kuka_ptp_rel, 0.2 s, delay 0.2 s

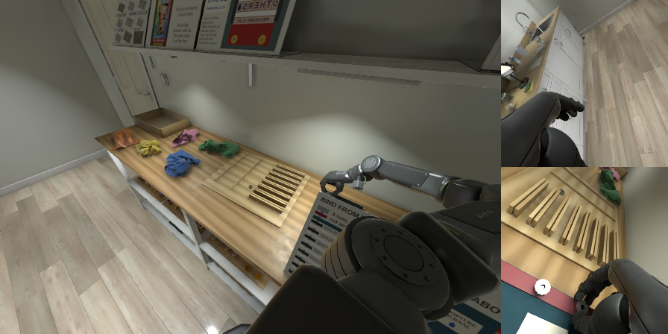R joints 95 121 -116 87 121 -41 -56, 185 -663 66, 0 0 -100, 100 6 0, 13, tips 14 33 124, 24 60 125, 6 63 125, -9 40 61, -21 39 55. L joints 98 94 -59 141 83 -105 70, 275 380 344, 0 0 -100, -87 -50 0, 96, tips 15 12 123, 21 -106 124, 4 -106 125, -13 -107 122, -28 -104 102. Torso joints 377. Base. Head -43 39. Camera 51 -60 621, 57 -53 -62, -68 -73 0

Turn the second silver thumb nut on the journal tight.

R: PTP_REL {A1 4.76, A2 -2.81, A3 -1.97, A4 -6.67, A5 3.65, A6 -10.69, A7 -14.41}
R: GRIP(19.5)
R: SET_thumb({thumb_x -0.2, thumb_y -2.0, thumb_z 0.6})
R: SET_index({index_x 0.2, index_y 2.3, index_z 0.1})
R: SET_middle({middle_x 0.0, middle_y 3.6, middle_z 0.5})
